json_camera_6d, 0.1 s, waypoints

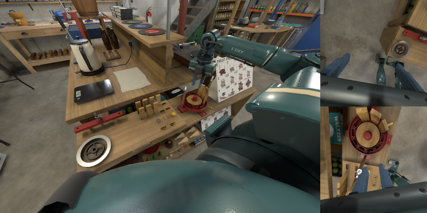R 197 -120 570, 0 69 73, 79 44 -42, 26. L -533 30 174, 0 69 72, 82 -42 40, 110. Base. Head -35 46. Camera 555, 0 -69 -72
{"right": {"position": [0.197, -0.120, 0.570], "rotation": [0.608, -0.578, 0.543, 0.794, 0.440, -0.421], "gripper": 0.026}, "left": {"position": [-0.533, 0.030, 0.174], "rotation": [-0.577, -0.590, 0.564, 0.816, -0.417, 0.399], "gripper": 0.110}, "base": [0.000, 0.000, 0.000], "head": [-0.614, 0.808]}

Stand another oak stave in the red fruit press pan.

{"right": {"position": [0.029, -0.113, 0.614], "rotation": [0.836, -0.396, 0.379, 0.548, 0.605, -0.577], "gripper": 0.026}, "left": {"position": [-0.533, 0.031, 0.175], "rotation": [-0.577, -0.590, 0.564, 0.817, -0.418, 0.399], "gripper": 0.110}, "base": [0.000, 0.000, 0.000], "head": [-0.604, 0.807]}
